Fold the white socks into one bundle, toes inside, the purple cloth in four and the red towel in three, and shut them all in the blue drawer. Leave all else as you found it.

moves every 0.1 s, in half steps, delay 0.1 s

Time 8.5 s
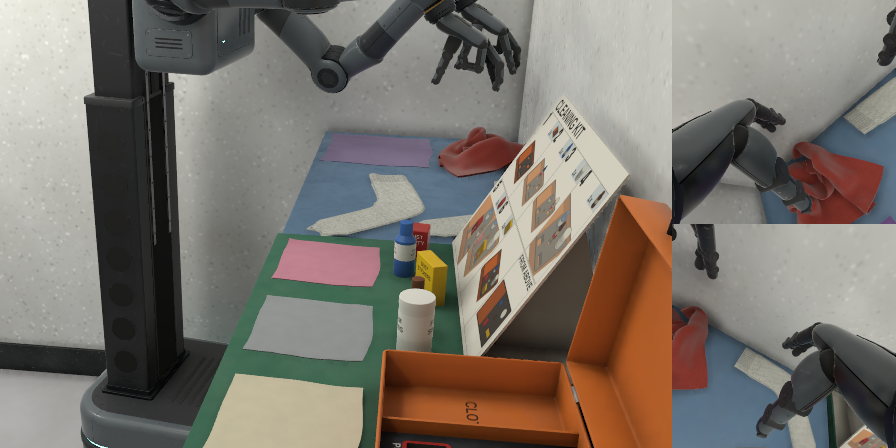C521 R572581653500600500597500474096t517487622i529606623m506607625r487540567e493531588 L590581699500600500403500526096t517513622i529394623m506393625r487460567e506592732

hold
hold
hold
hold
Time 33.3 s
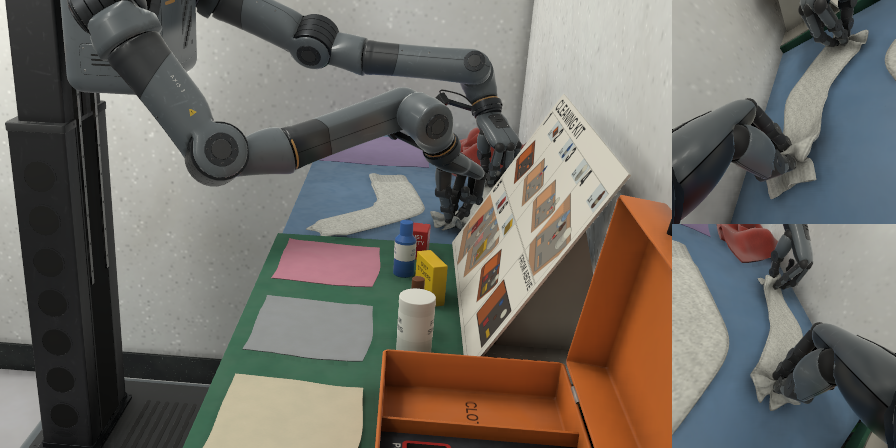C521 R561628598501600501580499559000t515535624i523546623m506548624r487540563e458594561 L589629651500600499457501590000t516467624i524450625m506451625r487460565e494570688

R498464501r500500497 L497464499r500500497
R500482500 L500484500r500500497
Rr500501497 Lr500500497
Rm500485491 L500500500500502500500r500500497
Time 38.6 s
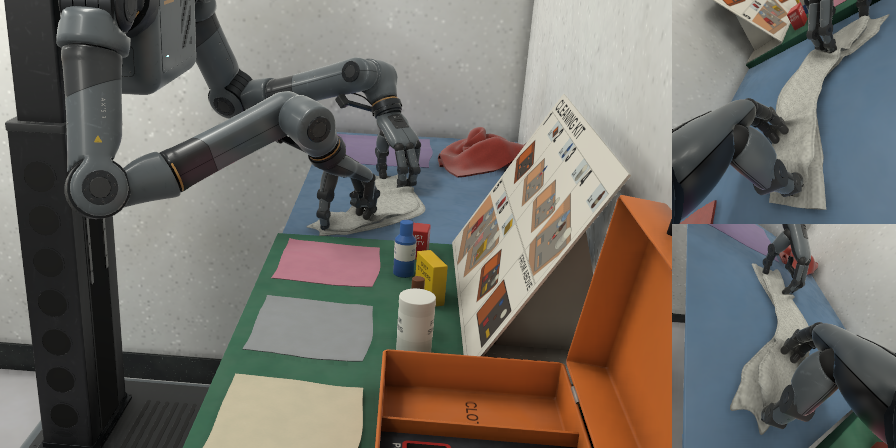C521 R510633595500600500576499565075t517499623i528592624m506591625r487540567e412607550 L538634654501600499450501587040t517480622i526421624m506424623r487460564e449603712

R494502496 L500502506t501486497i499511499m500510499r500500497
R496502495t500505501i500498500m500499500 L498500507t500500501
R497500497t501508501i500496500m500496500r500500498 L498502507t499506503m500503501r500500497
R495500498t501510500i500495500m500495500r500500497 L500502506t499508503i500501501m500501502r500500497
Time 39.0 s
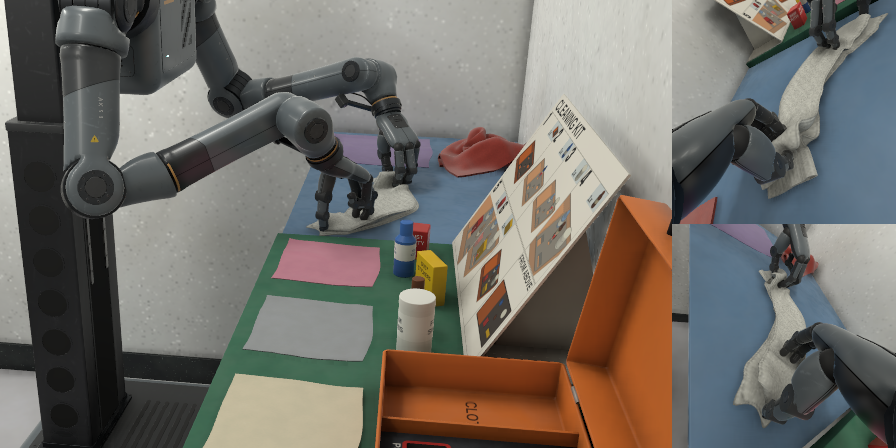C521 R509633594500600501576499565069t517504624i527590625m506590625r487540567e411607550 L538634656501600499450501587009t518461619i525434623m506437622r487460561e448603713

R494498496t500506500 L499498504
R496486495m500497500r500500497 L499486504t499505502r500499498
R499470498t500501500i500497500m500497500r500500497 L499472504r500499500
R505450502502496499500 L496450508499498498500t500503501r500499502
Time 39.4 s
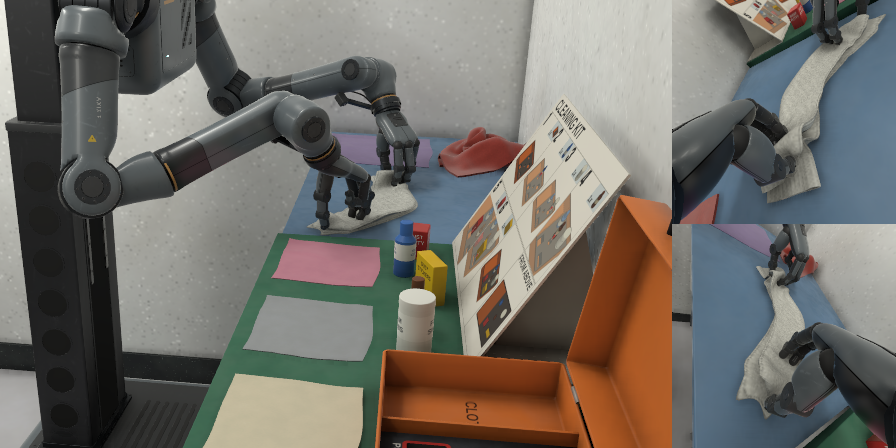C521 R508631593500600500576499565057t517511624i527585625m506585625r487540563e411607549 L537632657500600499450501587016t517468622i525434624m506437624r487459558e449603714

R513438506502490499500t500492500i500505500m500505500r500500504 L491436518497496497500r500500503
R530442513501480497500 L481440536489492493500t500505501i500498501m500495501r500501508
R548452521503470497500 L471450557481488490500t500510501i501492501m500489501
R556460527503466497500e590484502 L464454568479486488500t500515501i501487501m500485501
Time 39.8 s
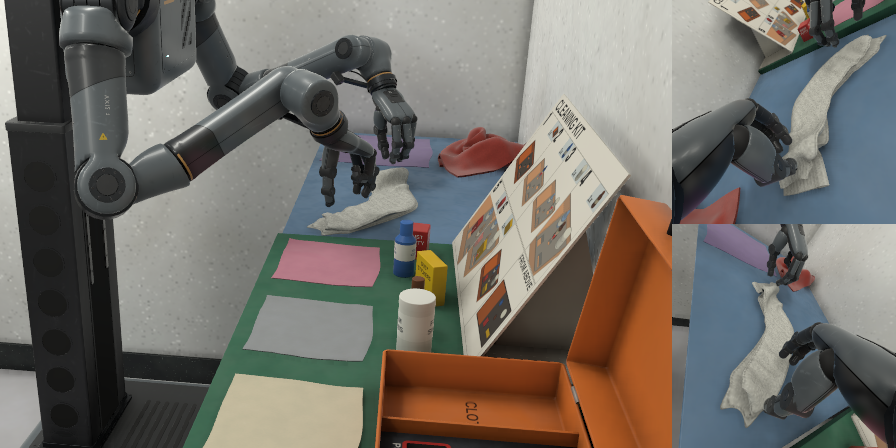C521 R513619595502600502569497573067t517505624i527589625m506589625r487540566e423604546 L535620663505600493446508584022t517472623i525433625m506435624r487460564e442603718

R557462529503466497500m500501500 L463458570481486488500t500515500i501486500m500486500
R546470522504472499500 L469468557483488489500m500491500
R532478514504480499500 L478478540489492493500e454504497
R517488507504488499500 L490488519494496496500e479504495
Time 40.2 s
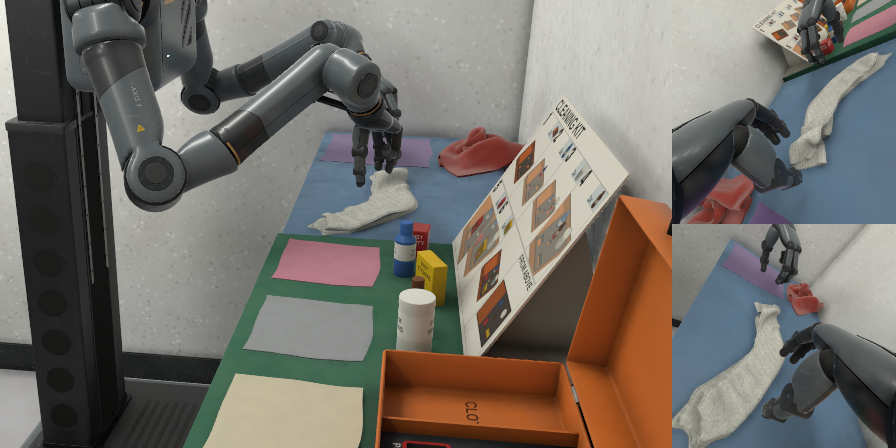C521 R524612601502600505550495587069t517504624i527590625m506590625r487540566e439600548 L528611676515597481440524576052t517488624i527419625m506419625r487460567e427604721

Lm500499500
hold
R500500500
R501502502
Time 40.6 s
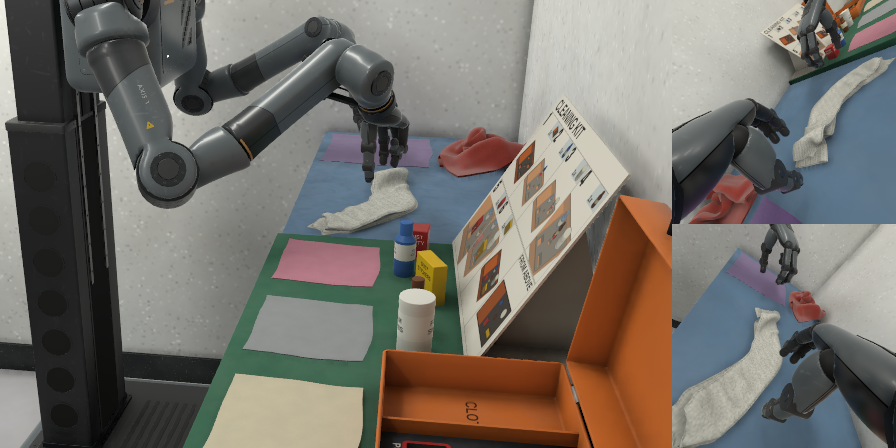C521 R526611601502600506547494588069t517504624i527590625m506590625r487540566e440600548 L527610677517596479440526575054t517489623i527418625m506418625r487460567e426604721

R506512511498502501500
R510524524
R518540545496502501500
R523556560494502502500
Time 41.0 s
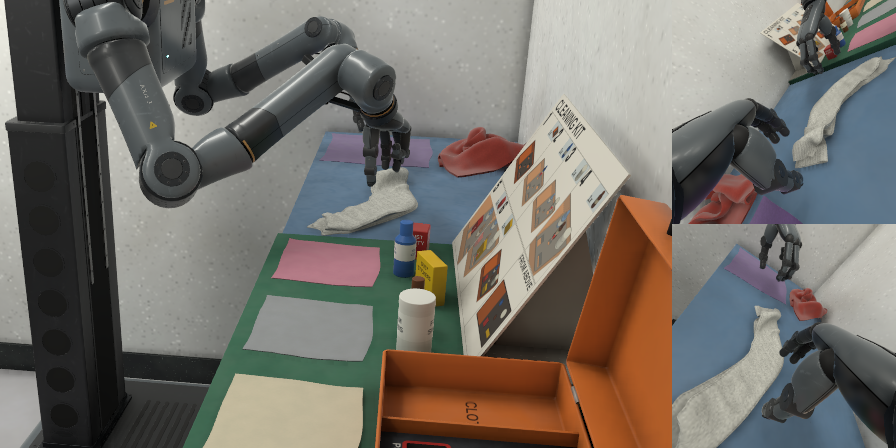C521 R528616607502600504548496588069t517503624i527590625m506590625r487540566e442601550 L527610677517596480440526575054t517489623i527418625m506418625r487460567e426604721

R522562556494502502500
R518560545496502501500
R509554526
R503546509
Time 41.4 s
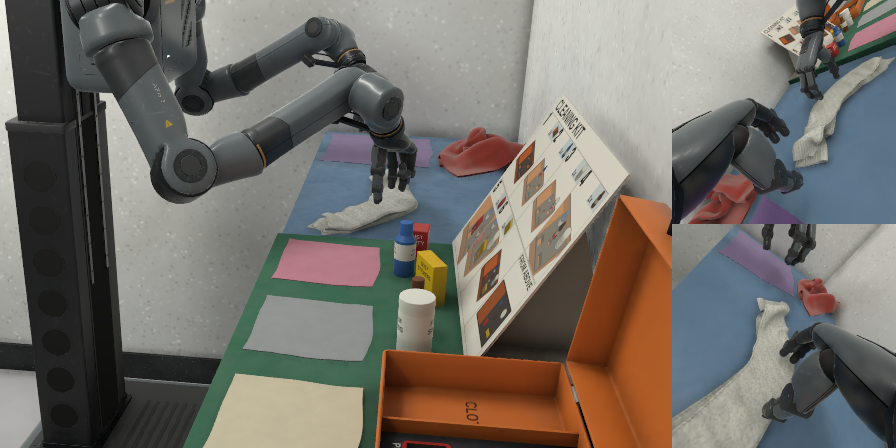C521 R532629616500600501549499587069t517503624i527590625m506590625r487540566e445601556 L527610677517596480439526575054t517489623i527418625m506418625r487460567e426604721

R499534503
R500520500
R500510500
hold
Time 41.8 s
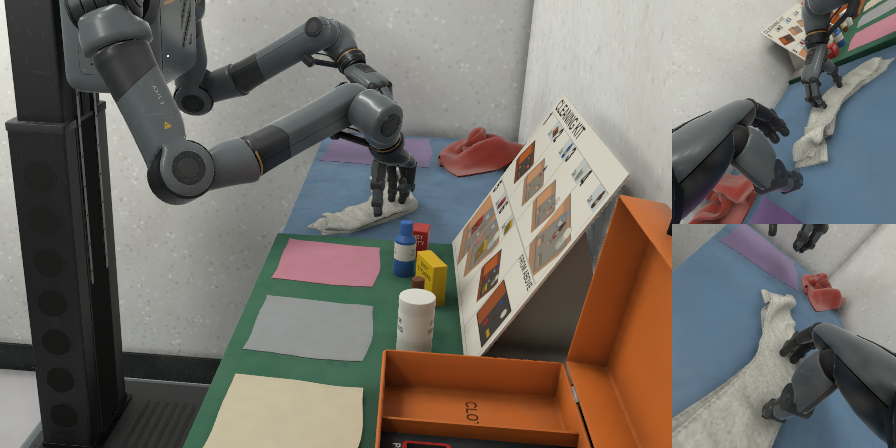C521 R532634617500600501549499587070t517503624i527590625m506590624r487540566e444602557 L527610677517596480440526575054t517489623i527418625m506418625r487460567e426604721

R499506498
Rt500501499
Ri500498500m500497500 L500500500
Rt500504500i500496500m500495500
Rt500507500i500495500
Ri500495500m500495500
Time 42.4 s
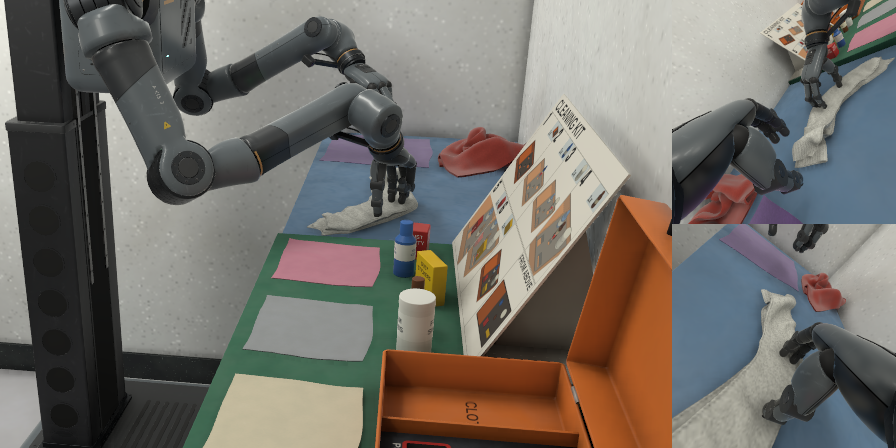C521 R532634616501600501549499587067t517504623i527587625m506587624r487540566e444602557 L527610677517596480440526575054t517489623i527418625m506418625r487460567e426604721

Rt500506500i500495500m500495500
Rt500506500i500495500m500495500
Rt500506500i500495500m500495500
Ri500495500m500495500
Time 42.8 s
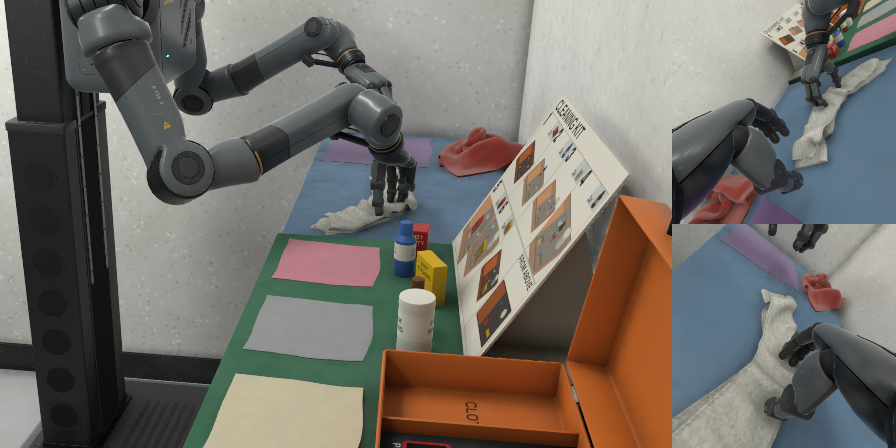C521 R532634616501600501549499587056t517509623i527582625m506582624r487540566e444602557 L527610677517596480440526575054t517489623i527418625m506418625r487460567e426604721

Rt500506500i500495500m500495500
Ri500495500m500495500
Rt500505500i500495500m500496500
Rt500504500i500495500m500496500
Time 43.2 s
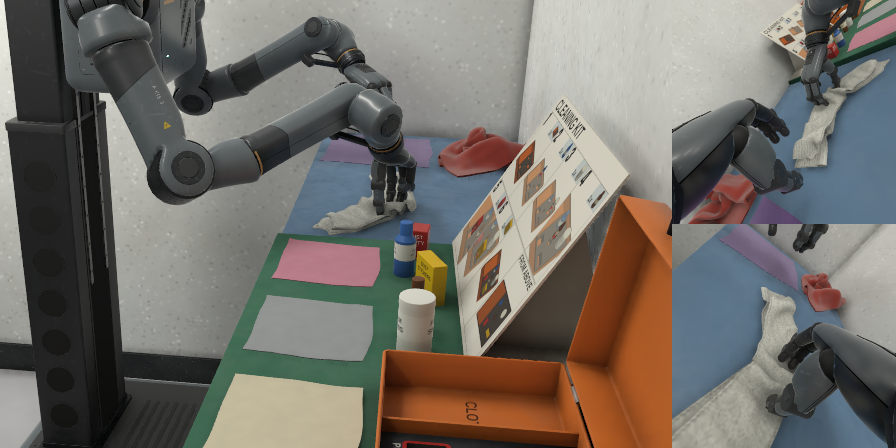C521 R532634616501600501549499587046t516514623i526577625m506576624r487540566e444602557 L527610677517596480440526575054t517489623i527418625m506418625r487460567e426604721

Rt500505501i500495500m500496501
Ri499495500m500496501
Rt501505500i499495500m500495500
Rt501506500i499494500m500494500
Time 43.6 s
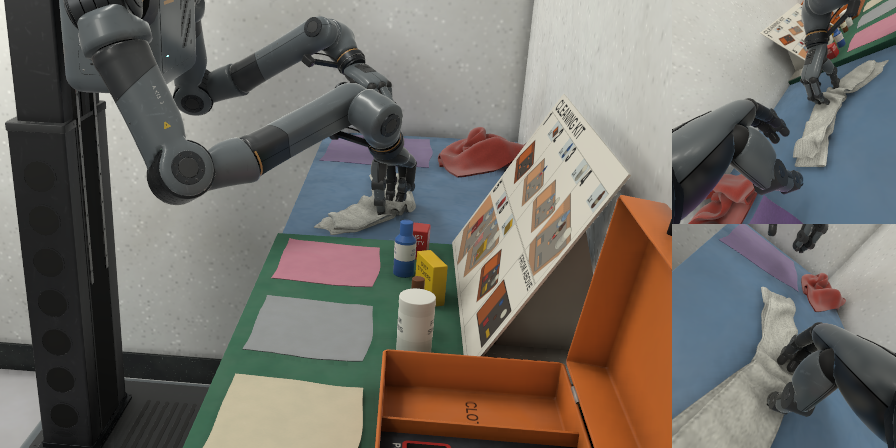C521 R532634616501600501549499587038t516517624i526572625m506571625r487540566e444602557 L527610677517596480440526575054t517489623i527418625m506418625r487460567e426604721

Rt501506500i499494500m500494500
Rt500505500i499494500m500495500
Rt500506500i499494500m500495500
Rt500506500i499494500m500495500
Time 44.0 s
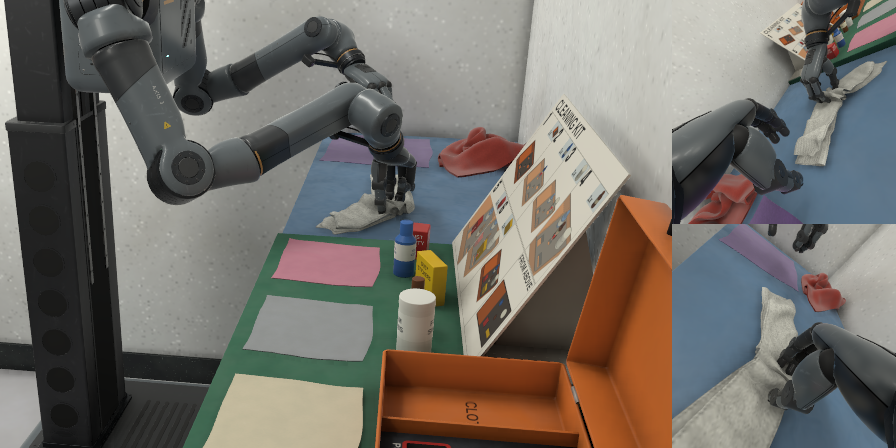C521 R532634616501600501549499587027t517521624i525566625m506565625r487540566e444602557 L527610677517596480440526575054t517489623i527418625m506418625r487460567e426604721

Rt500506500i499493500m500495500
Rt500507500i499493500m500495500
Rt500507499i499492499m500495500
Rt501507499i499492499m500495500
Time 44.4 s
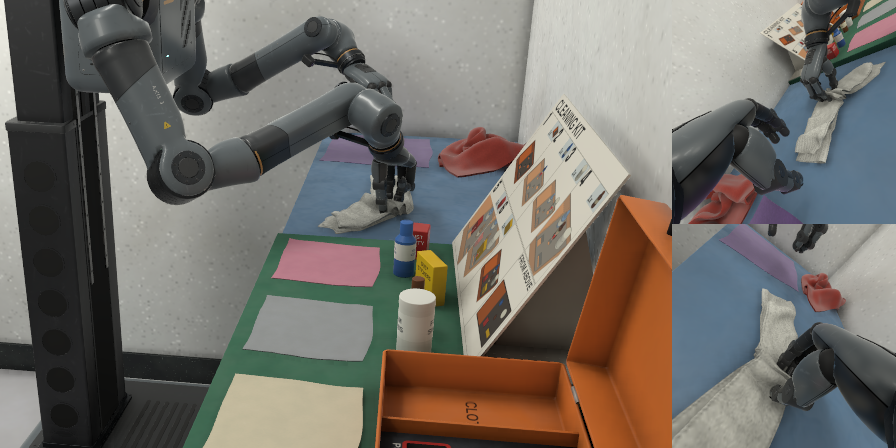C521 R532634617501600501549499587015t516527624i525559626m506559625r487540566e444602557 L527610677517596480440526575054t517489623i527418625m506418625r487460567e426604721

Rt501507499i499492499m500495500
Ri499493499m500495500
Rt501502500i499492499m500494500
Ri500497499m500494499
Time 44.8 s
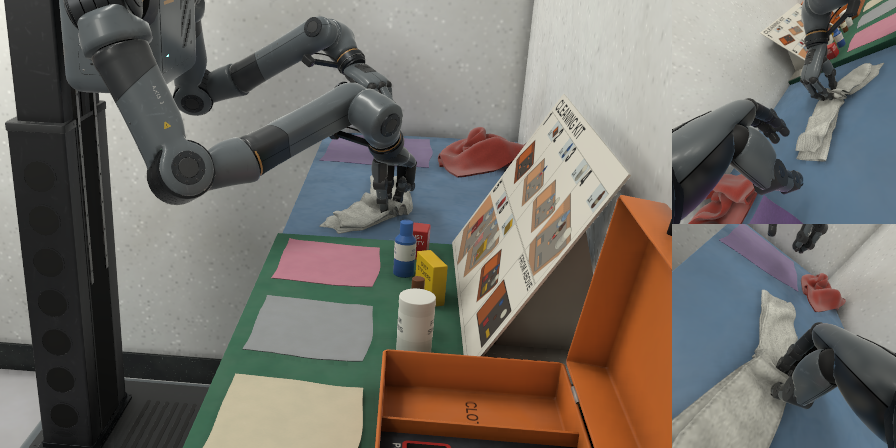C521 R532634617501600501549499587008t516529624i524554626m506554625r487540566e444602557 L527610677517596480440526575054t517489623i527418625m506418625r487460567e426604721

Rt501504499i500497499
Rt502518495i499491497m500493496r500500499
Rt503531490i499486494m500488493r500500497
Rt505540484i498481492m500484490
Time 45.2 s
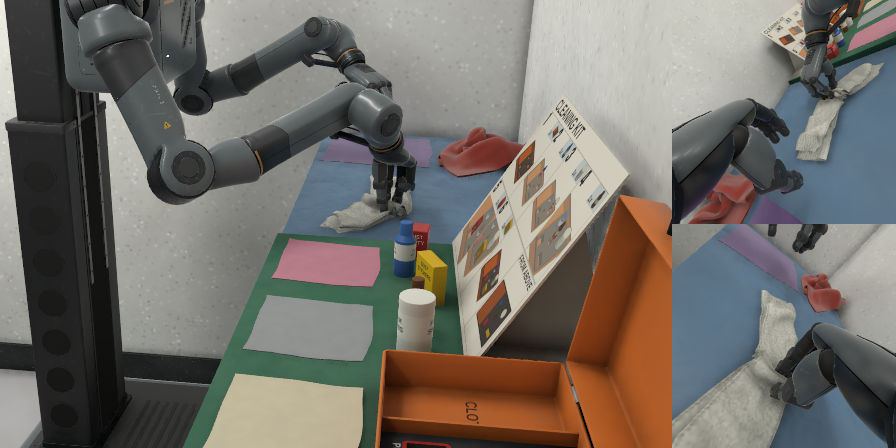C521 R532634617501600501549499587005t516528624i524549625m506551625r487541565e444602557 L527610677517596480440526575054t517489623i527418625m506418625r487460567e426604721

Rr500500497
Rt505539483m500484490r500500497
Ri499482491m500483490
Rt505539483r500500497
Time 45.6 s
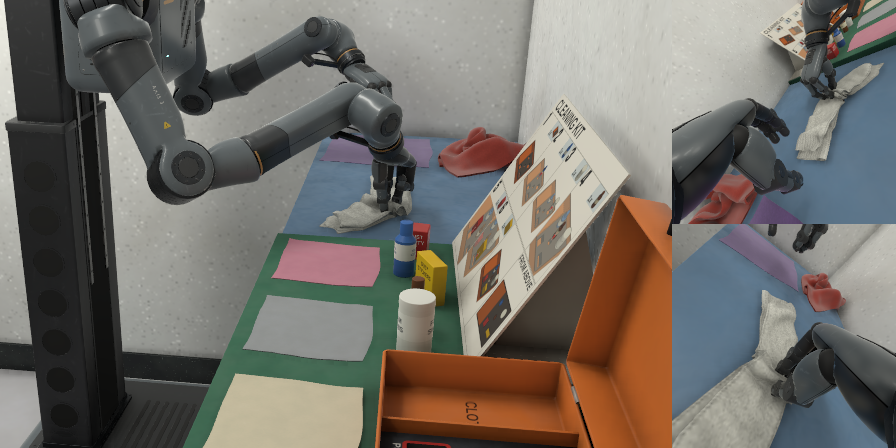C521 R532634616501600501549499587004t516530624i524550625m506551625r487541562e444602557 L527610677517596480440526575054t517489623i527418625m506418625r487460567e426604721

Rr500500497
hold
Rr500501498
Rr500501498
R499506498
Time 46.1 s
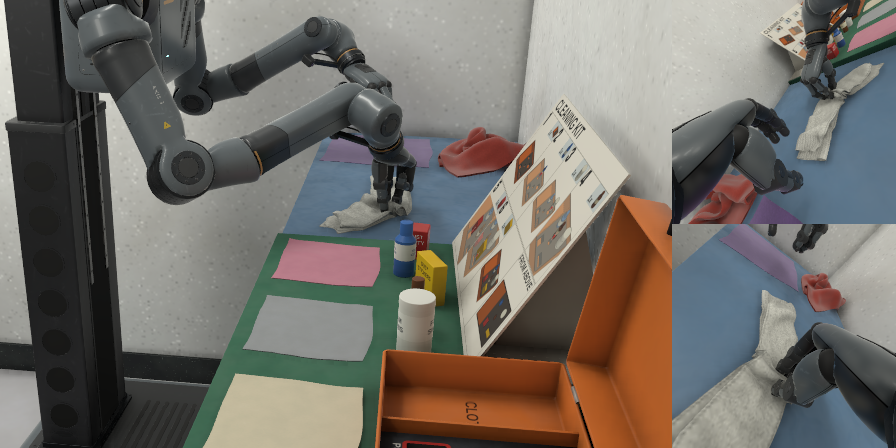C521 R532634616501600501549499587004t516530624i524551625m506551625r487541558e444602557 L527610677517596480440526575054t517489623i527418625m506418625r487460567e426604721

R499500498r500501499
R499490498
R500476500r500501499
R500464500i498479490
R500466500
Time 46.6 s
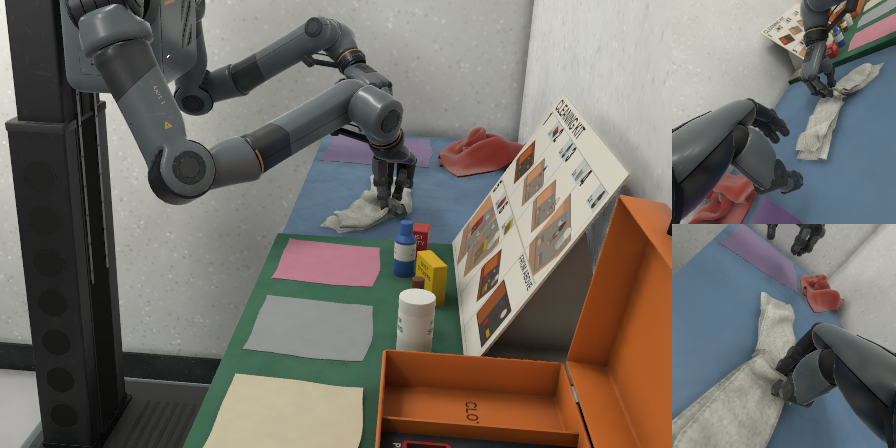C521 R532630616500600501549499587004t516530624i524551625m506551625r486542557e445601556 L527610677517596480439526575054t517489623i527418625m506418625r487460567e426604721

R500478500
R500490500
hold
hold
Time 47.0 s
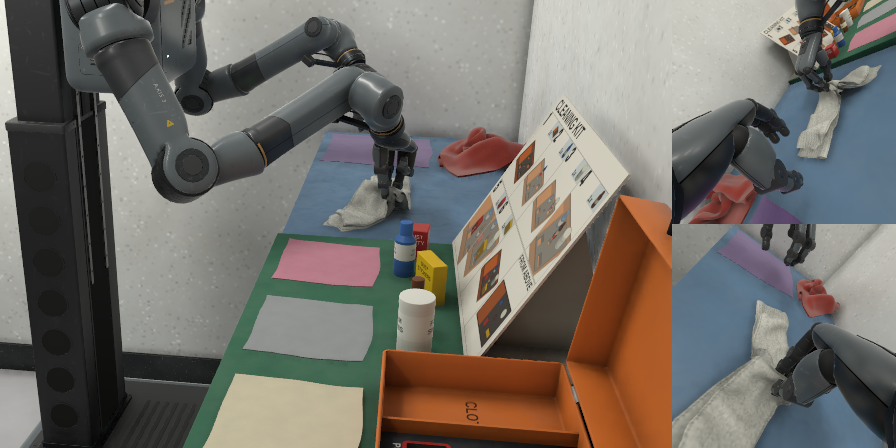C521 R532626616500600501549499587004t516530624i524551625m506551625r486543556e446601556 L527610677517596480439526575054t517489623i527418625m506418625r487460567e426604721

hold
R501486504
R506468511502500499500
R512444521505500496500e520492516
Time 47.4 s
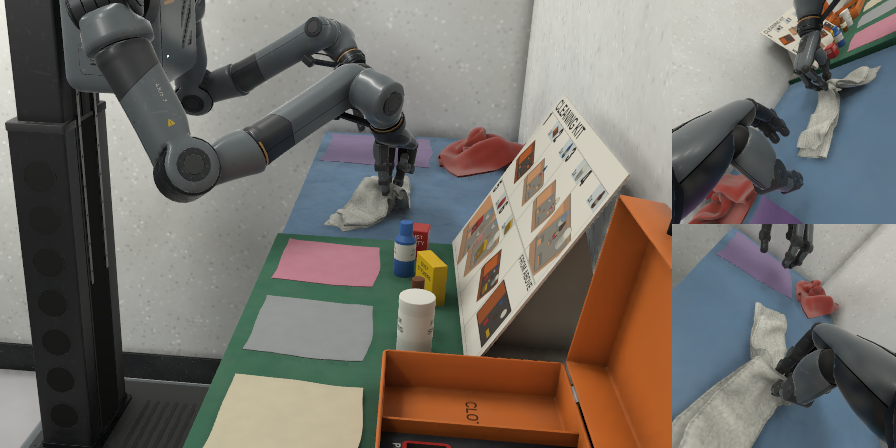C521 R533623617501600502549498587004t516530624i524551625m506551625r486543556e447600556 L527610677517596480439526575054t517489623i527418625m506418625r487460567e426604721

R517424530507500495500e533488522
R522414539506500498500
R524412545506500498500
R521428535509500495500
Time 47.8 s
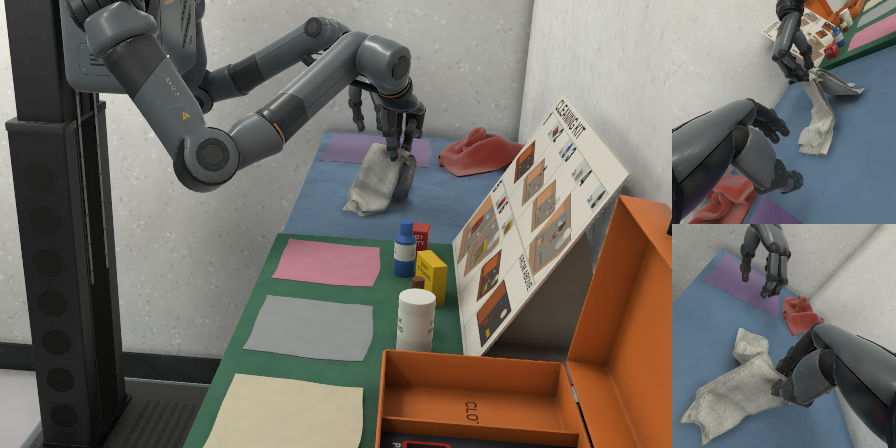C521 R537604626503600506549493587004t516530624i524551625m506551625r486543556e456596562 L527610677517596480439526575054t517489623i527418625m506418625r487460567e426604721

R512450521514500491500
R500482500519500489500
R488512479525500487500
R480536460526500484500
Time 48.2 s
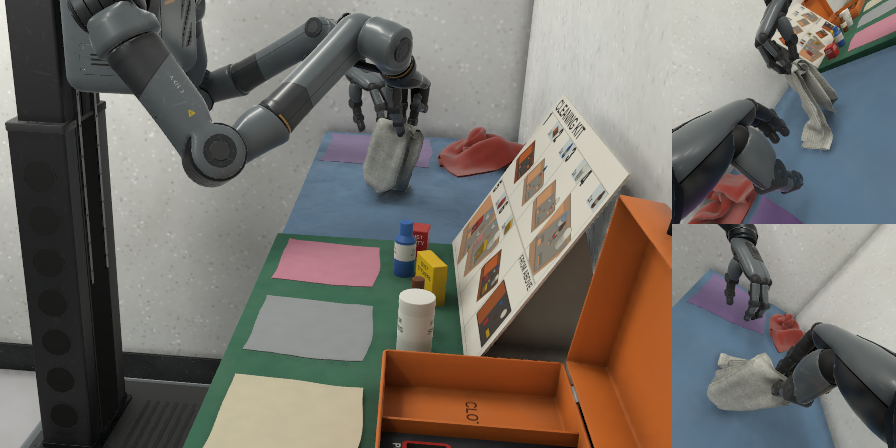C521 R538599627511597520548477585004t516531624i524551625m506551625r486543556e452598561 L527610677517596479439526575054t517489623i527418625m506418625r487460567e426604721

R473550452526500484500
R469558449523500488500m500482489
R470564445519500489500
R470564445516500492500e422518489
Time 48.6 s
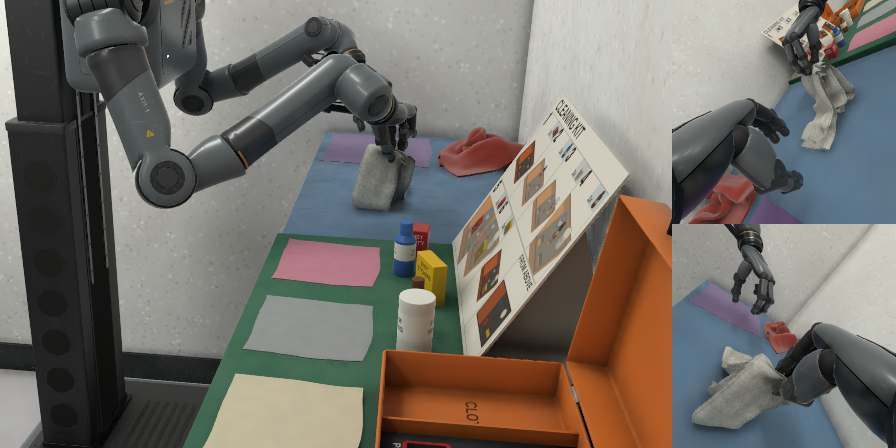C521 R532611617521591537544458579003t516531624i524552625m506551625r486543556e433606556 L527610677517596479440526575054t517489623i527418625m506418625r487460567e426604721

R467566444513500493500e429514491
R467562444509500495500e440508487
R470556445506500498500e451502487
R472548450506500498500
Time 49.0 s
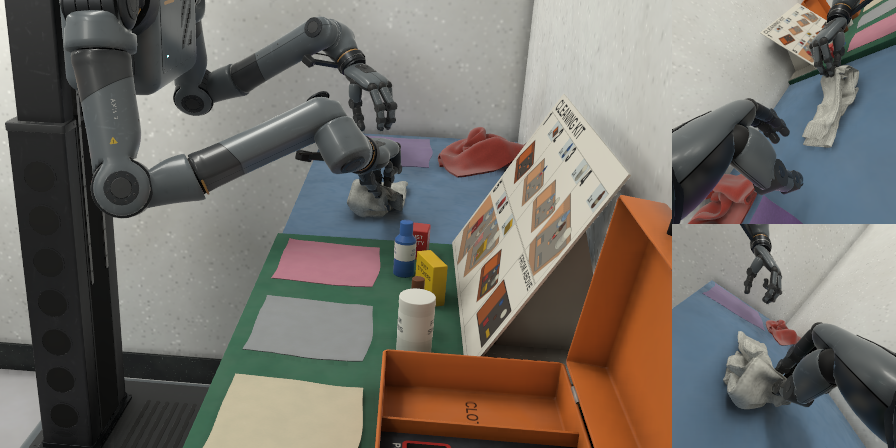C521 R525625604525587543543450575003t516532624i524552625m506551626r486543556e419608554 L527610677517596480440526575054t517489623i527418625m506418625r487460567e426604721

R475540458506498498500
R482528468504500499500
R488516479502500499500
R495508491
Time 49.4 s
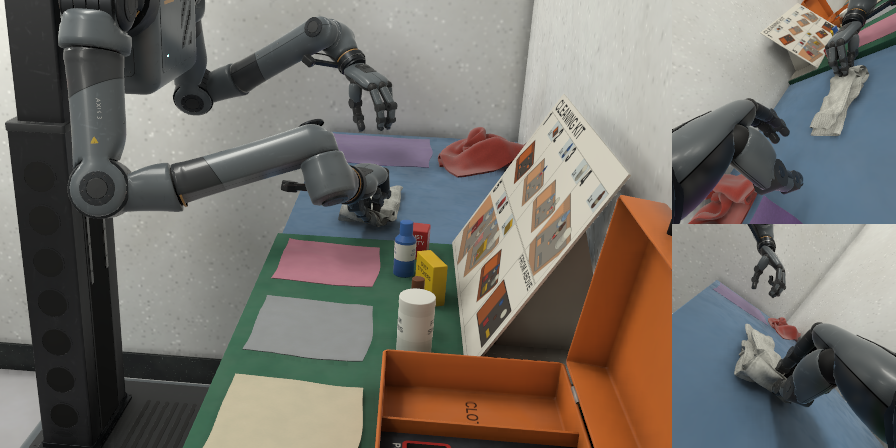C521 R521631597526585546542447574003t516532624i524552625m506551626r486543556e413608553 L527610677517596480440526575054t517489623i527418625m506418625r487460567e426604721

R499504498500500500500
R500500500
hold
Rt505536484i498479490m500483489 Lt500497500i500503500m500503500
Rt503522493i499493497m500495496r500499502 Lt500494500i500505500m500505500
Rt501493500i502520502m500520500r500499505 Lm500505500
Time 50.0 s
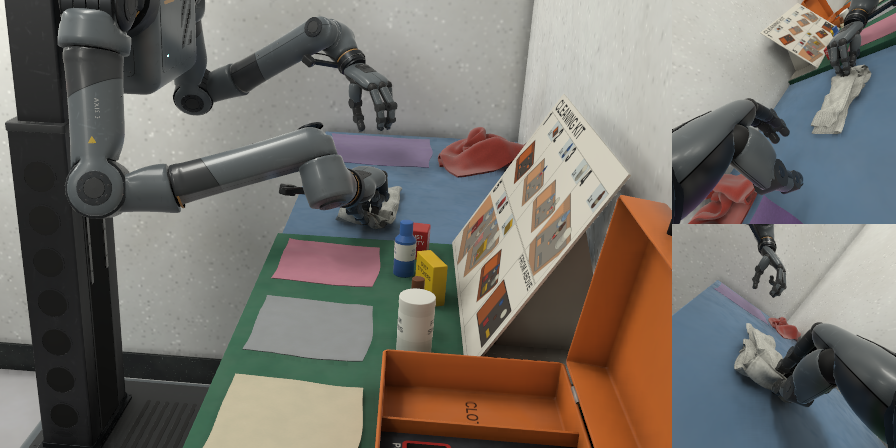C521 R521631597526585546542447574003t516532624i524552625m506551626r486543556e413608552 L527610677517596480439526575052t517488624i527419625m506419625r487460567e426604721

Rt501472500i503534500m500533500r500498509 Lt500495500i500505500m500505500
Rt501466499i503535498m500536498r500499508 Li500502500m500502500
Ri502523498 Lt501488499i499507499m500506499r500500498
Rt500477498i501510498m500510499 Lt500499500i500502500m500501500r500501500
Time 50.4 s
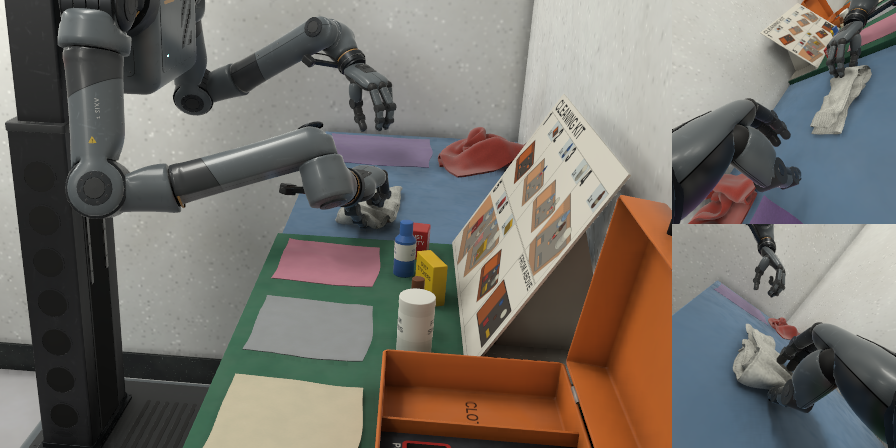C521 R521630597526585546542447574053t517516624i527586626m506586625r487541565e413608552 L527610677517596480440526575041t517482624i526424625m506424625r487460567e426604721

Rt500478498r500500501 Li500499500r500500501
Rt500478498 Li500497500r500500501
Rt499478498 Lm500499500
Rt499479498 Lm500499500
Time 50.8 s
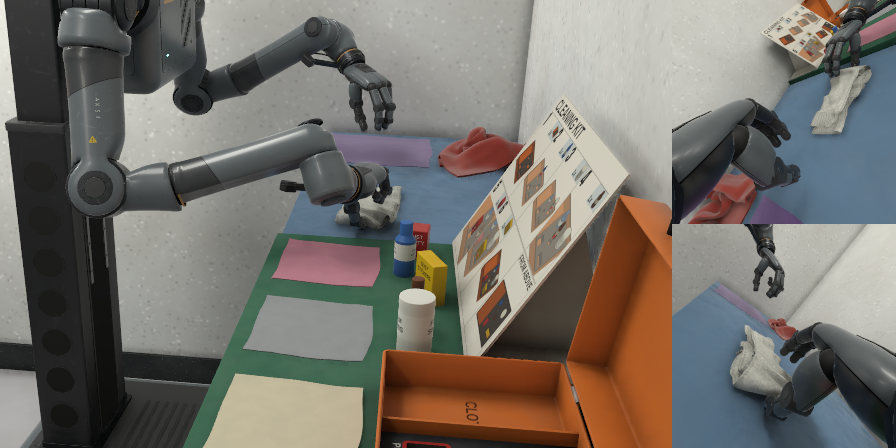C521 R521630597526585546541447574065t518509623i528591624m506591625r487541566e413608552 L527610677517596479439526575039t517481624i526425625m506426624r487460567e426604721

Rt499479497
Rt499478497
R494512489499500503500t499478497
R491506480497500503500t499478496
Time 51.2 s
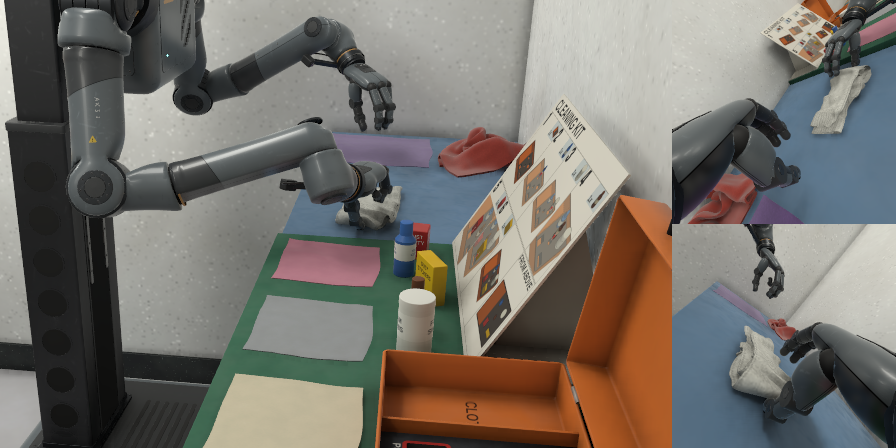C521 R521629597526585546542447574068t517506623i528591624m506591625r487541566e413608552 L527610677517596479439526575040t517481624i526425625m506425624r487460567e426604721

R486494471493500505500t499481496 L501500497
R484482467489500506500 L501500496
R493466475484504510500t500491497 L497500492500498500500
R502452487477506514500t500508502 L494502489500494500500
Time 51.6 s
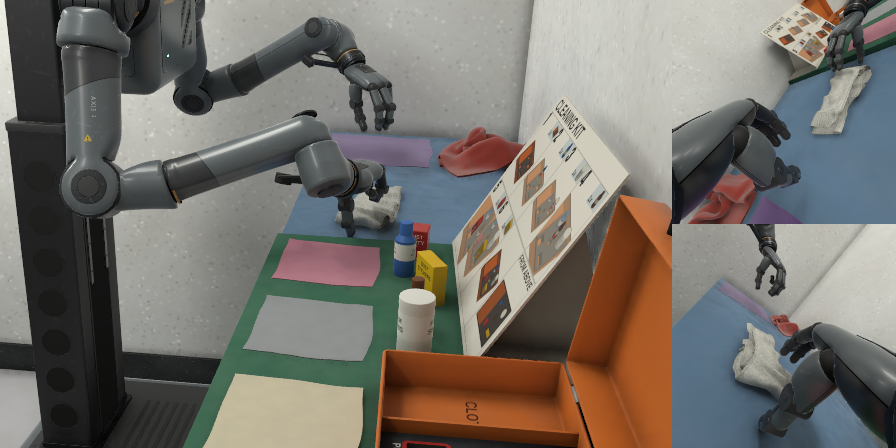C521 R518626591523589539544454577087t516487620i528591624m506591625r487541566e412606547 L527610677517596480439526575040t517481624i526425625m506425624r487460567e426604720

R509446497474506516500t500515504 L491504486500494500500
R515444501472508518500t500515504 L492504484500494500500
R517448505474510517500 L492504484500492500500
R516454503476508515500 L493502486500492500500
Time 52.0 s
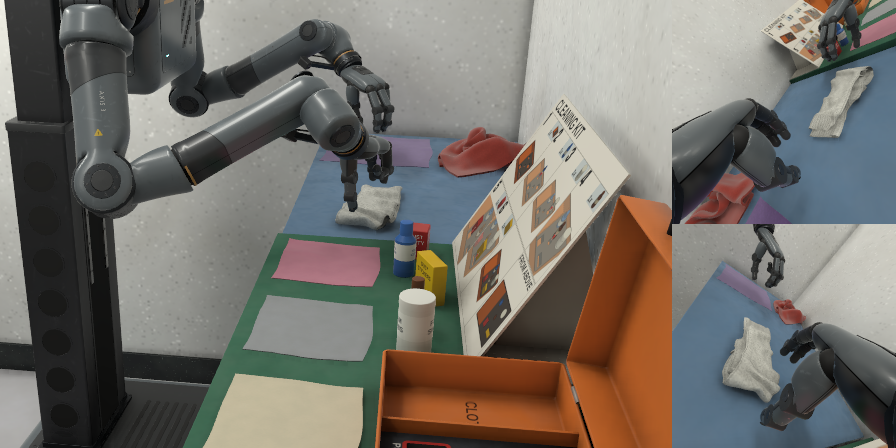C521 R520615590512597520554477581074t516500623i528591624m506591625r487541567e423602541 L525611673517597480436526572040t517481624i526425625m506425624r487460567e423605718

R511464500481506513500 L494502489
R506476500488504508500 L495502493500498500500
R502488499e516498503
R500496500498502501500
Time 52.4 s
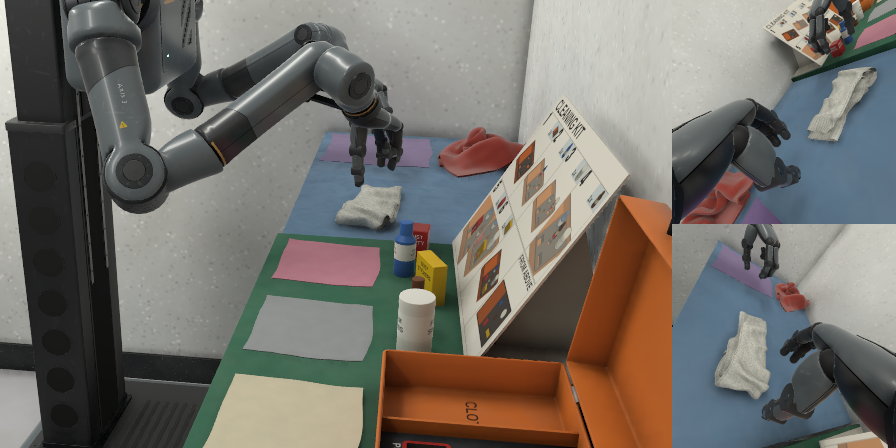C521 R522608590505600507558491581072t517502624i528591624m506591625r487541567e431599540 L524611671518597481433526570040t517481624i526425625m506425624r487460567e422606717

hold
L500500500
B499500500
B493500501
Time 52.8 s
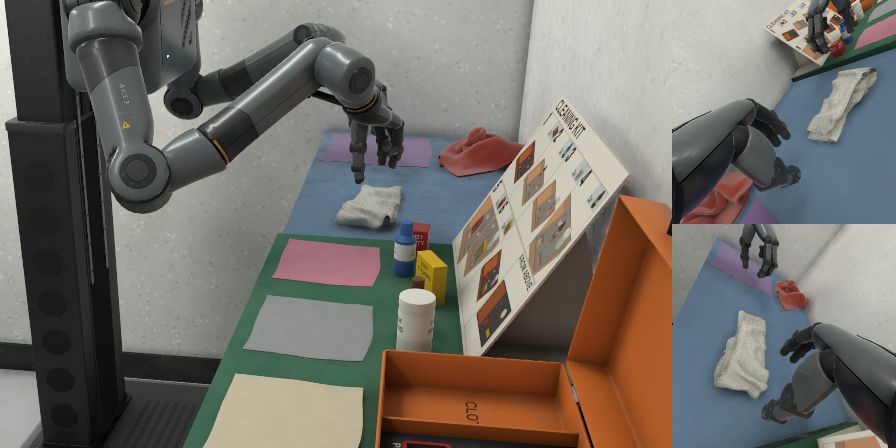C521 R522608590505600507559491580072t517502624i528591624m506591625r487541567e431599540 L524611671518597481433526570040t517481624i526425625m506425624r487460567e422606717

B481500503
B467500506
B456500508
B447499509
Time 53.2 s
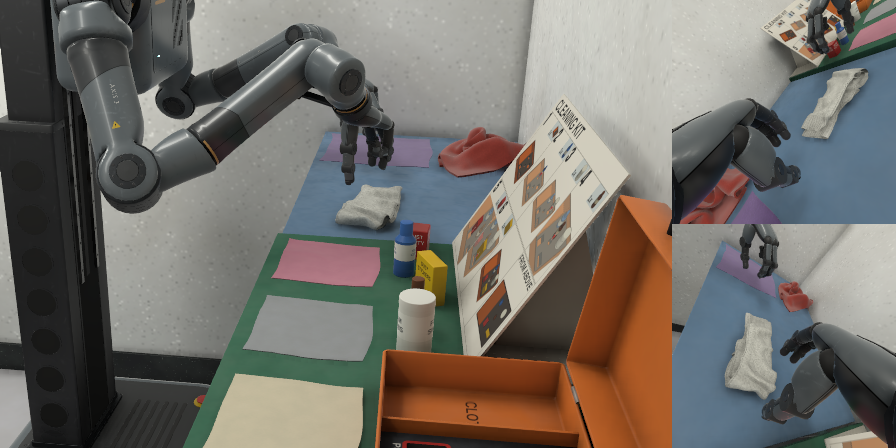C521 R513608592505600507558492581072t517502624i528591624m506591625r487541567e420599542 L514612674518597481433526569040t517481624i526425625m506425624r487460567e408606719

B442499510
B440499510
B441500509
B445500508
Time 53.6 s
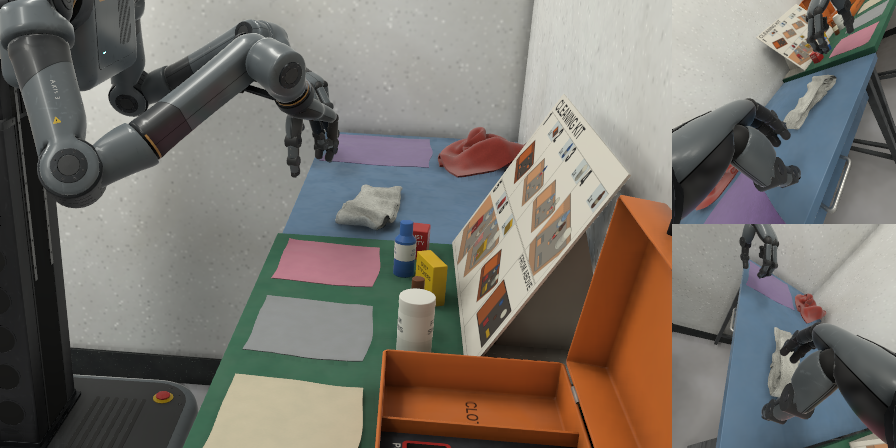C521 R488608599505600507555491583072t517502624i528591624m506591625r487541567e396599546 L486611680519597482430526567040t517481624i526425625m506425624r487460567e379606722

B453500508
B463500508
B475500505
B488500502
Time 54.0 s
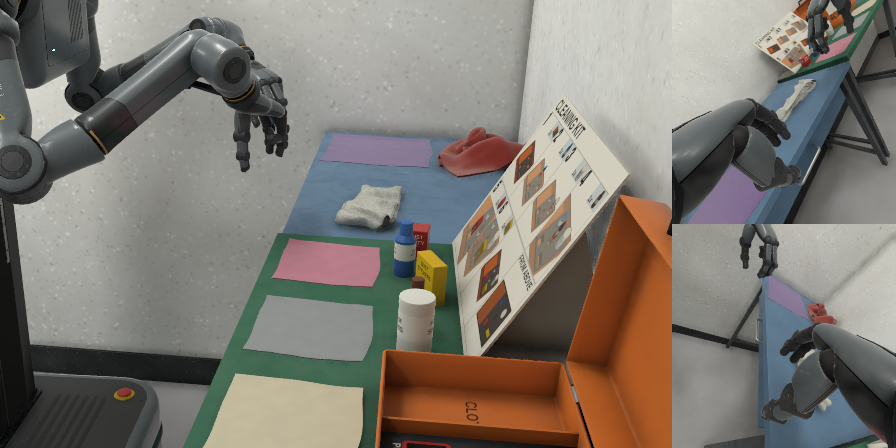C521 R469607603505600507554491584072t517502624i528591624m506591625r487541567e381599548 L466611684520596482429527565040t517481624i526425625m506425624r487460567e360606723

hold
hold
hold
hold
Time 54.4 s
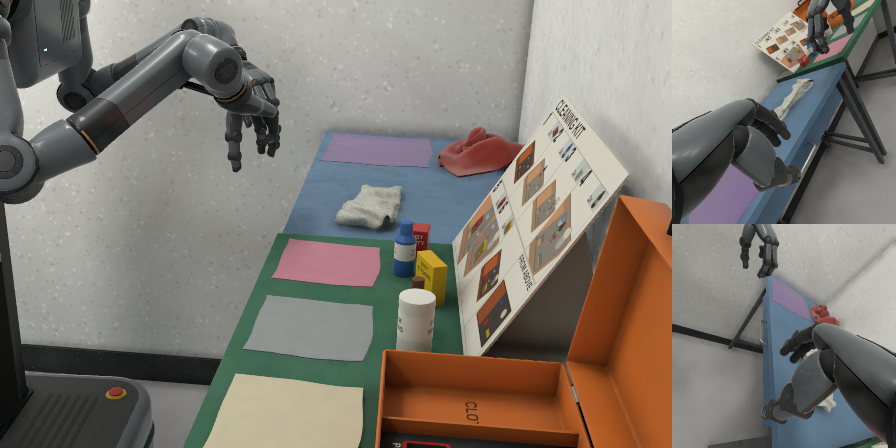C521 R468608603505600507553491584072t517502624i528591624m506591625r487541567e381599548 L465612685519597482429526565040t517481624i526425625m506425624r487460567e359606723

hold
hold
hold
hold
